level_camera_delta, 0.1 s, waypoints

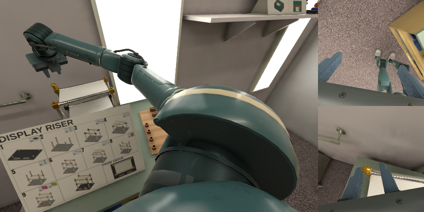R -473 231 531, -50 75 43, 63 -2 78, 33. L -495 271 -222, 0 100 0, 44 0 90, 110. Base. Head -64 38. Camera 571, 0 62 78, 100 0 0

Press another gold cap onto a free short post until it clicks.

R555508498500499501503 L500501500 B500500500 E501500
